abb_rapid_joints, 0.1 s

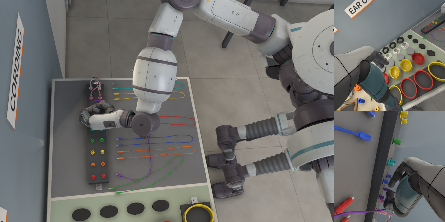R joints 145 16 -131 105 -145 89 -127, 842 -102 43, 39 -84 -39, 90 43 -3, 1, tips 25 43 133, 27 74 135, 9 54 90. L joints 4 69 77 133 89 -100 22, 435 518 253, 0 0 -100, -100 0 0, 119, tips 21 14 152, 30 -130 154, 6 -130 154. Torso joints 281. Base. Camera 805 437 1068, -22 -44 -87, -98 11 19
T_ROB_R: MoveAbsJ [144.9,15.6,-130.6,104.6,-144.8,88.9,-127.4], vmax, fine, tool0;
T_ROB_R: g_MoveTo 1.0;
T_ROB_R: Set_thumb [24.6,42.7,132.7];
T_ROB_R: Set_index [27.3,73.8,135.1];
T_ROB_R: Set_middle [8.8,54.4,89.8];
T_ROB_L: MoveAbsJ [4.2,68.8,76.7,132.6,88.8,-99.8,22.2], vmax, fine, tool0;
T_ROB_L: g_MoveTo 119.0;
T_ROB_L: Set_thumb [21.4,13.6,151.9];
T_ROB_L: Set_index [29.9,-129.6,153.6];
T_ROB_L: Set_middle [5.8,-130.1,154.5];
Set_torso [281.1];
Set_base [0.0,0.0,0.0];

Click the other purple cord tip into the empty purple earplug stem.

T_ROB_R: MoveAbsJ [145.5,15.4,-130.2,105.0,-144.2,89.3,-127.8], vmax, fine, tool0;
T_ROB_R: g_MoveTo 3.2;
T_ROB_R: Set_thumb [23.6,41.7,132.7];
T_ROB_R: Set_index [26.3,74.8,135.0];
T_ROB_R: Set_middle [8.0,54.0,92.9];
Set_base [-0.1,0.0,0.0];
